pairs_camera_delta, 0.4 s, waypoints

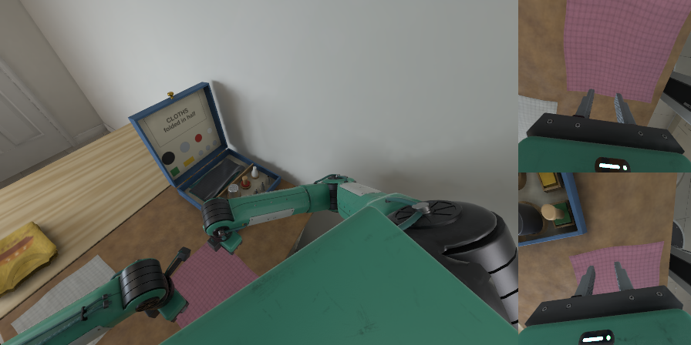R -108 241 652, -3 64 77, 80 48 -37, 37. L -225 355 549, 1 66 75, 80 45 -40, 39. Base. Head -31 49. Camera 1519, 0 -66 -75

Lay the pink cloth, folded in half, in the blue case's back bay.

R: position x=+10 y=+47 z=+12 rotation rx=-1.8 ry=+1.4 rz=-1.2 | L: position x=+10 y=+46 z=+13 rotation rx=-0.2 ry=+0.0 rz=+0.0 | base forward=+0 left=+0 turn_left=+0.0
